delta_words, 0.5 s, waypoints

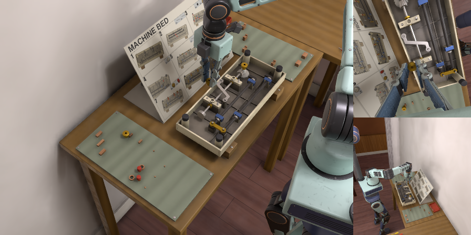R 95 944 877, -1 100 1, 73 1 -68, 20. Base. Camera 1093, -1 79 61, 100 1 0

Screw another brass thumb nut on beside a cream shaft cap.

R right 94 down 9 away 47 ccw 20 close 20 B500500500
